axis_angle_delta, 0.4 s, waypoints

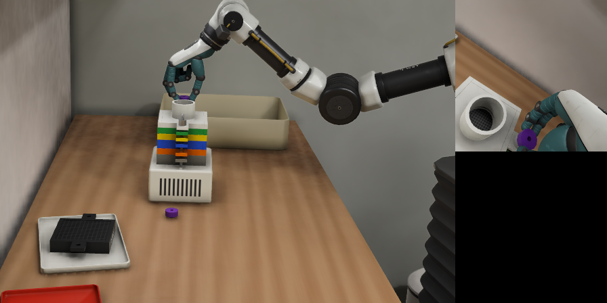R 641 -452 209, -1 -1 -100, 97 -25 0, 19, tips 16 30 124, 24 63 125, 6 64 125, -9 40 62, -21 40 56. Base. Camera 948 1258 623, -23 -93 -30, -97 22 5

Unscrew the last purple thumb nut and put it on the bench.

position: 0.0 -0.1 0.0; rotation: 0.01 -0.01 1.00 29.2; gripper: 2.3; thumb: 0.0 -0.4 0.0; index: -0.1 0.4 0.0; middle: 0.0 0.3 0.0; ring: 0.0 0.0 0.1; little: 0.0 0.0 0.1
base: 0.0 0.0 0.0
